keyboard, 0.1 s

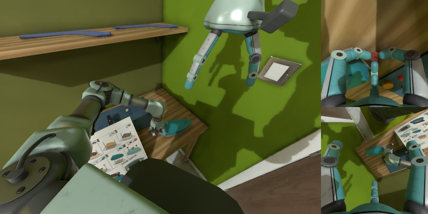R 131 128 252, 0 100 0, -91 0 42, 142, tips 0 -82 147, 71 41 147, -71 41 147. L -16 645 412, 0 100 0, -95 0 -30, 19, tips 0 19 132, 15 -8 132, -15 -9 132. Base. Camera 665, 0 70 72, 100 0 0

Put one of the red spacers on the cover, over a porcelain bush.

L> r5 x15
